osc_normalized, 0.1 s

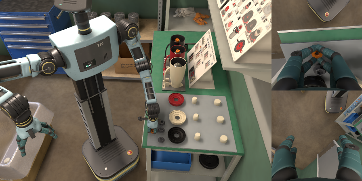R 381 -419 491, 0 0 -100, 0 100 0, 112, tips 19 -66 131, 19 66 131, -19 66 131, -19 -66 131. L 378 177 24, 0 0 -100, -69 72 0, 0, tips 20 3 131, 19 -5 131, -19 -6 131, -19 8 131. Base. Camera 1029 -362 1284, -58 38 -72, 58 81 -4

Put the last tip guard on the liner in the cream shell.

[0.000, 0.000, 0.000, 0.000, 0.000, 0.000, -1.00, 0.000, 0.000, 0.000, 0.000, 0.000, 0.000, 0.000, 0.000, 0.000, 0.000, 0.000, 0.000, 0.000, 0.000, 0.000, 0.000, 0.000, 0.000, 1.00, 0.000, 0.000, 0.000, 0.000, 0.000, 0.000, 0.000, 0.000, 0.000, 0.000, 0.000, 0.000, 0.000, 0.000, 0.000]
